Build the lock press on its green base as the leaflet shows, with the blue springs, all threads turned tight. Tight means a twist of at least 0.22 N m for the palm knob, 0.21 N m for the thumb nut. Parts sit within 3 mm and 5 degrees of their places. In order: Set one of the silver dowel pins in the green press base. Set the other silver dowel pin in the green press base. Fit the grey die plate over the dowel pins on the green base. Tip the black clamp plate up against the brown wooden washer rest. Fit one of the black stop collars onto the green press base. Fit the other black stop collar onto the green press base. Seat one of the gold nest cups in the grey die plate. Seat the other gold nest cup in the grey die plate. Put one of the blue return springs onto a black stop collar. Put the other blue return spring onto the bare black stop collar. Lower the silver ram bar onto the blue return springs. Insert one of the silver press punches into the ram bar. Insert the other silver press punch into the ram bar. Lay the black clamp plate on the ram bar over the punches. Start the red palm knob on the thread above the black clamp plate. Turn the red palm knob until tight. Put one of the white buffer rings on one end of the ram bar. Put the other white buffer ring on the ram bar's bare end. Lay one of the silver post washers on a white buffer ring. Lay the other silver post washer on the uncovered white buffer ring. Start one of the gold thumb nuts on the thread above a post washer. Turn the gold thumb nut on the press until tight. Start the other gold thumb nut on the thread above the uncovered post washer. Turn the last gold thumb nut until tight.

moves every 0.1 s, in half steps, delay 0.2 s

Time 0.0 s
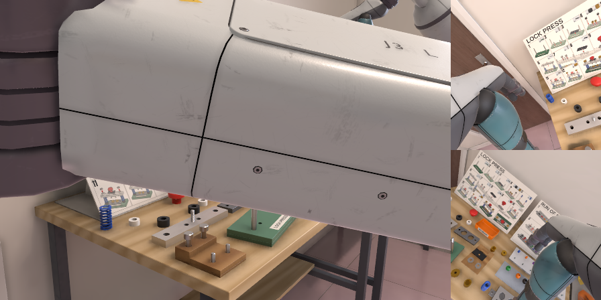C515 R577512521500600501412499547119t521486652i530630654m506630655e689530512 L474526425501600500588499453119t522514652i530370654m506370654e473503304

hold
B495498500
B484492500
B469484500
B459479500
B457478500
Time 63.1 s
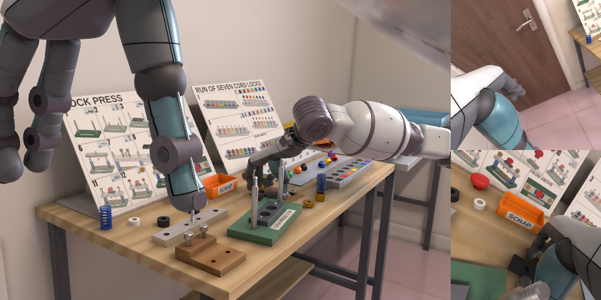C515 R527598508500600501430500572021t524529633i525588635m509555593e656565515 L479523318500600500588500453119t522514652i530370654m506370654e543520211

Rt500502500i500499501
Rt500505500i500496501
Rt500509500i501492501
Rt500510500i501490501
Rt500496500i501489501
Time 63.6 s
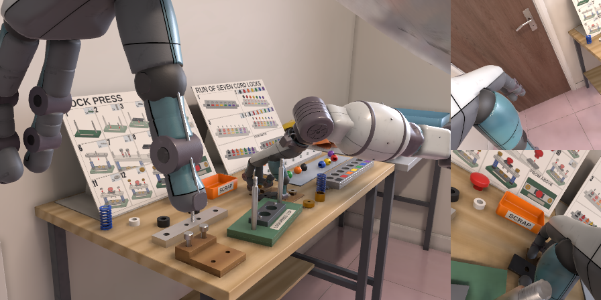C515 R527598508500600501430499572019t524531633i525586635m509554593e656565515 L479524318500600500588500453119t522514652i530370654m506370654e543520211

Rt500497499i500500499m500500499
Rt500500498i500500498m500500496
Rt501503498
Rt501505499i500498500m500500496
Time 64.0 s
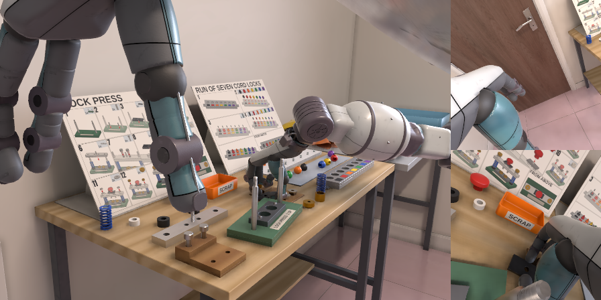C515 R527598508500600501430499572014t524532633i526578635m509555593e657565515 L479524318500600500588500453119t522514652i530370654m506370654e543520211

R500502500m500500496
Rm500500496
R500502500m500500496
R500494500
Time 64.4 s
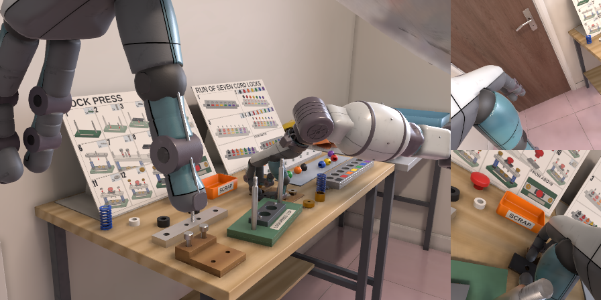C515 R527598508500600501430500572012t524535633i526580635m509555587e657565515 L479523318500600500588500453119t522514652i530370654m506370654e543520211

R500484500m500500498
R499470503500496500500t500504499i501496499
R501464506500492500500
R503466523500482500500t500505498i501495498m500501497
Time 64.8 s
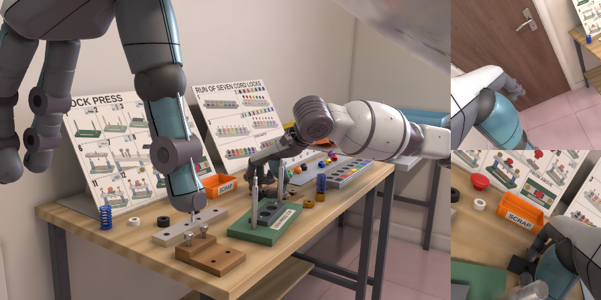C515 R527597508500600501430500572012t525535633i526580635m509555584e656565515 L478524318500600500588500453119t522514652i530370654m506370654e543520211

R505476537500474500500
R506488550500468500500m500501497
R505500552498466501500m500500498
R505512541498472501500
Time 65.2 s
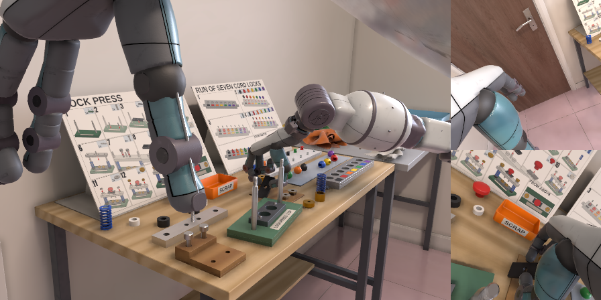C515 R528590513500600501421500561012t524535633i526579636m509556581e661560516 L478524318500600500588500453119t522514652i530370654m506370654e543520211

R504518524499482503500
R502514510501492502500
hold
hold
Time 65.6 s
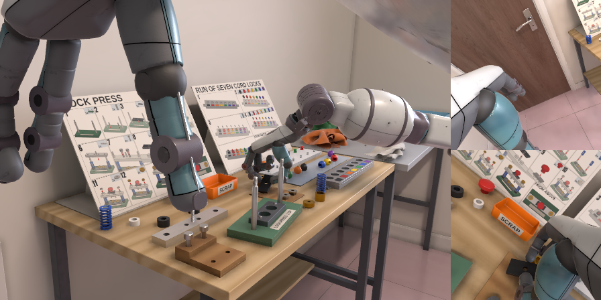C515 R529592520500600500412500547012t524535633i526579636m509556579e664559517 L479524318500600500588500453119t522514652i530370654m506370654e543520211

R500500500
hold
R500504500
R500508500
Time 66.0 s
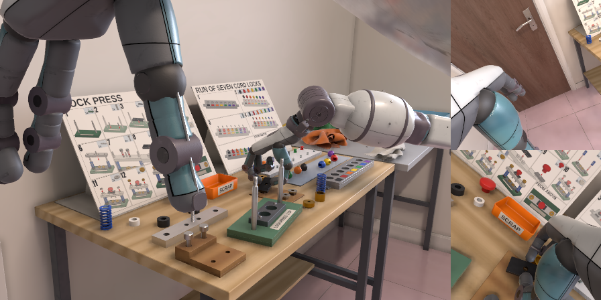C515 R529593520500600501411499546012t524535633i526579636m509556579e665559517 L478524318500600500588500453119t522514652i530370654m506370654e543520211

R500510500
R500508500
hold
R500502500
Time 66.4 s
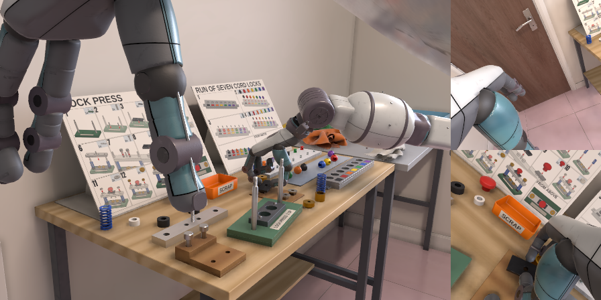C515 R529595520500600501411499546012t524535633i526579636m509556579e665560517 L478524318500600500588500453119t522514652i530370654m506370654e543520211

hold
hold
Rt500504499
Rt500501500i500498500
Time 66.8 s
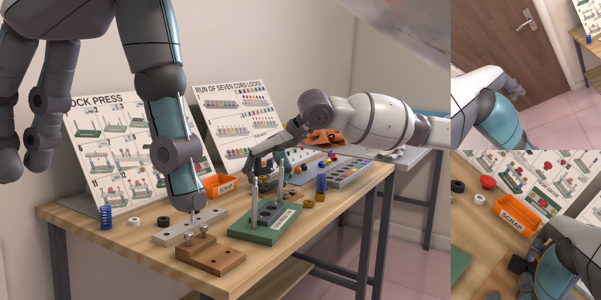C515 R529595520500600501411499546012t524535633i526579636m509556579e665560517 L478524318500600500588500453119t522514652i530370654m506370654e543520211

Rt500499500i500501500
hold
Rt500499500i500502500
Rt500496500i499505500m500499505
Rt500493500i499508500m500498509
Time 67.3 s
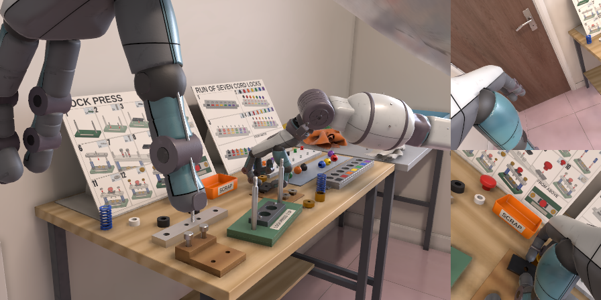C515 R529595520500600501411499546013t524534633i526580636m509556579e665560517 L478524318500600500588500453119t522514652i530370654m506370654e543520211

Rt500495500m500498509
Rm500500507
Rm500501505
hold
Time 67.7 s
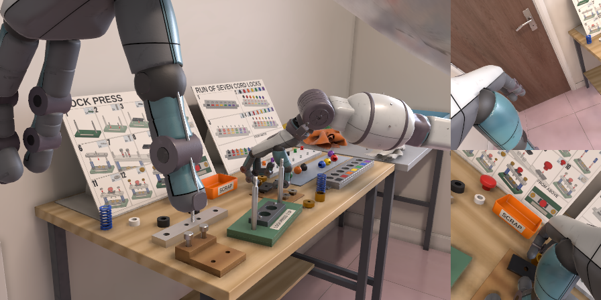C515 R529595520500600501411499546022t524528633i525588636m509553588e665560517 L478524318500600500588500453119t522514652i530370654m506370654e543520211

hold
R500482500m500500501e497488503
R500464500
R500448500
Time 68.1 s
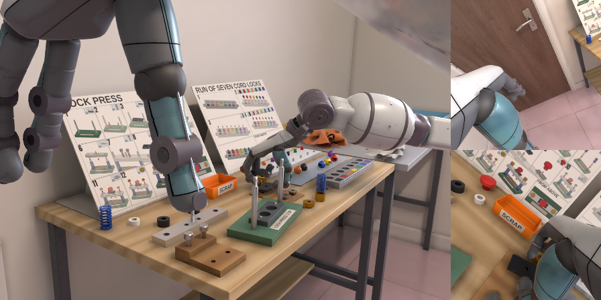C515 R529594520500600501411500546023t524528633i525588636m509554592e665559517 L478524318500600500588500453119t522514652i530370654m506370654e543520211

R501448497
R499464498
R499486498
hold
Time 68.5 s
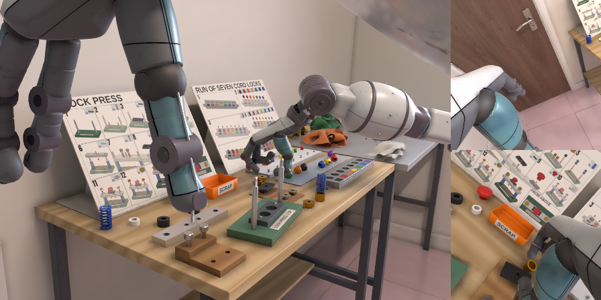C515 R529585520500600501411499546023t524528633i525588636m509554593e664557518 L478524318500600500588500453119t522514652i530370654m506370654e543520211

hold
hold
Rt500498504i500504506m500500505
Rt500487515i501517516m499504525
Rt501474519i502532517m498531550
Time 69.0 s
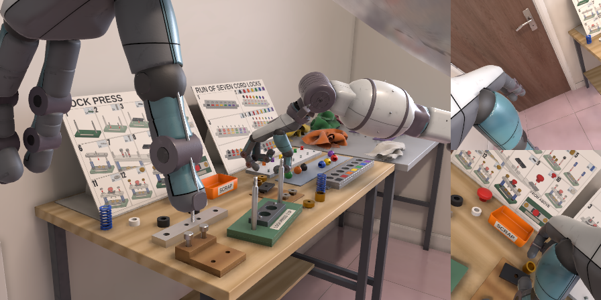C515 R529584520500600501411499546024t524527634i525590638m509554594e664556518 L478524318500600500588500453119t522514652i530370654m506370654e543520211

Rt499465513i505534509m499559551
Rt499472504i507518503m501568532
Rt497485499i506504501m503539512
Ri504502500m502521501
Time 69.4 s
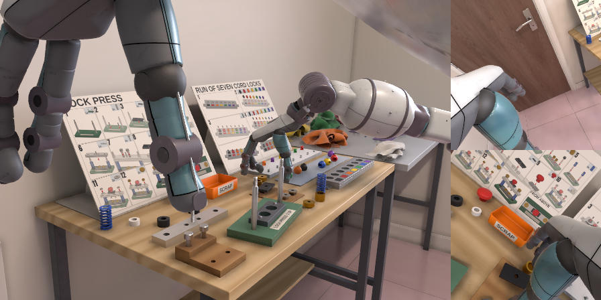C515 R529584520500600501411499546106t524492653i530628654m507609654e664556518 L478524318500600500588500453119t522514652i530370654m506370654e543520211

Rm501508499
Rt500503501i500499500m500501499
R497496497500498500500t500506501i500495500m500493499
R491494493500496500500t500509501i500493500m500490500
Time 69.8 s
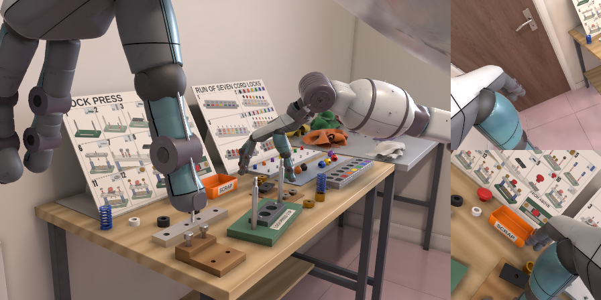C515 R529584520500600501411499546119t522487652i534626655m509629655e664556518 L478524318500600500588500453119t522514652i530370654m506370654e543520211

R485492489500494500500t500510501i501494499m500489500
R480494484500490500500t500510500m500489500
R476496480500486500500t500510500i500495499m500489500
R472498475500484500500t500510499i500493499m500490500
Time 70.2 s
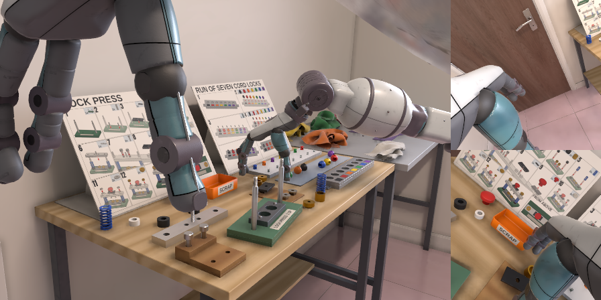C515 R527583518500600501410499543098t522498654i534617655m509616654e662557518 L478524318500600500588500453119t522514652i530370654m506370654e543520211

R469498474500482500500t499510500i500490500m500490500
R467496473500482500500t499510500i500490500m500489500
R466496471500480500500t500511500i500490500m500489500e466502497
R466498471500480500500t500510500i500490500m500489500e466500497
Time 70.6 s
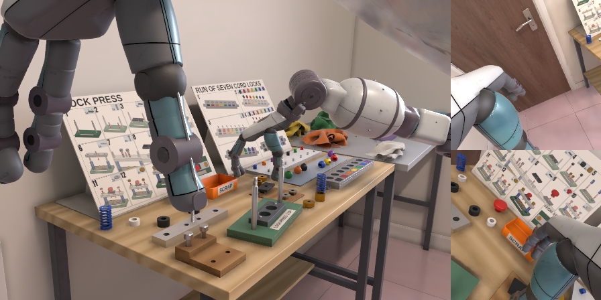C515 R521583514500600501405500532074t521511653i534607655m509603654e656558517 L478524318500600500588500453119t522514652i530370654m506370654e543520211

R466500471500482500500t500509500i500489500m500489500
R466500471498482501500t500509500i500489500m500495500
R467500473500480500500t500509500i500493500m500495500
R469500472500480500500t500503500i500495500
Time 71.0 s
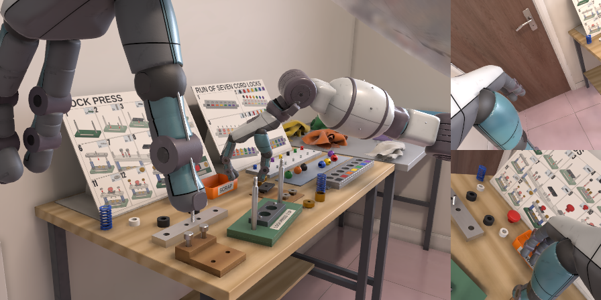C515 R513582507500600501401500517045t521524653i534592655m509588655e647559516 L478523318500600500588500453119t522514652i530370654m506370654e543520211

R466500471500482500500t500503500i500496500
R467500473500482500500i500498500
R466502471500480500500t501506499i500496499m500497499
R469502472500480500500t500501500i500499500m500499500
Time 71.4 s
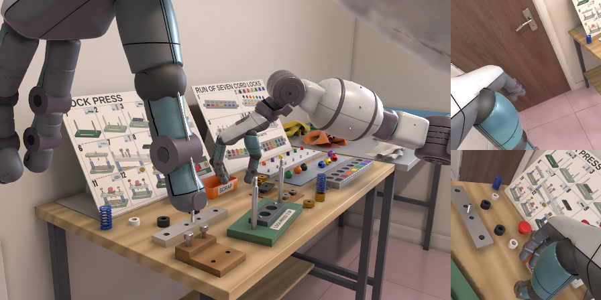C515 R507582502500600501400500505036t521529653i534586655m509586655e641560515 L479523318500600500588500453119t522514652i530370654m506370654e543520211

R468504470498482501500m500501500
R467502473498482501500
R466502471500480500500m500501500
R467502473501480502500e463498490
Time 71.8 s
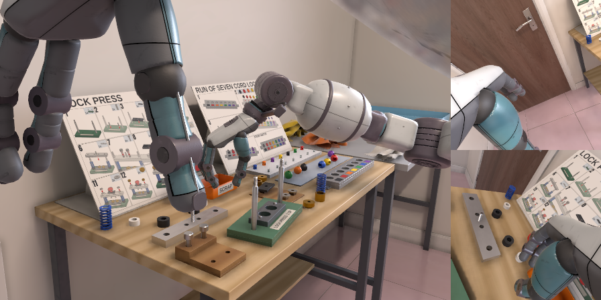C515 R500583496500600500400500491033t521531653i534585655m509585654e633562512 L478524318500600500588500453119t522514652i530370654m506370654e543520211

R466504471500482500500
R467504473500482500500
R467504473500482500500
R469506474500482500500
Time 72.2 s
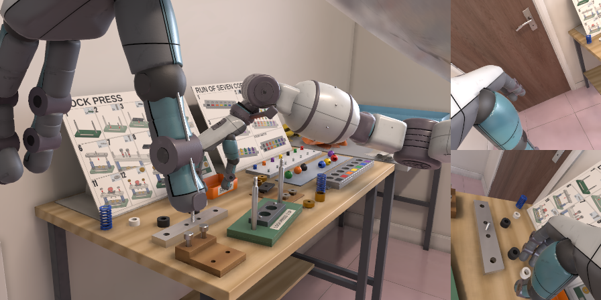C515 R493583490500600500403500478034t521531653i534585655m509586654e625562510 L479523318500600500588500453119t522514652i530370654m506370654e543520211

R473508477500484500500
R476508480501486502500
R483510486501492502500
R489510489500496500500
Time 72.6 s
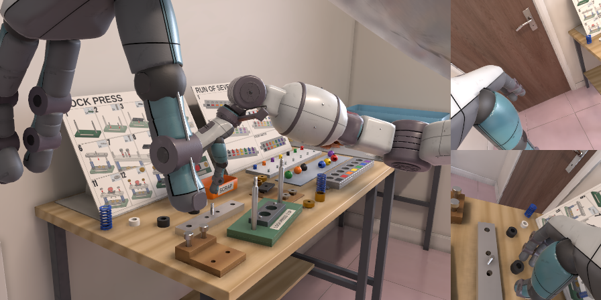C515 R486585485500600501406500465034t521531653i534585655m509586654e616563506 L478524318500600500588500453119t522514652i530370654m506370654e543520211

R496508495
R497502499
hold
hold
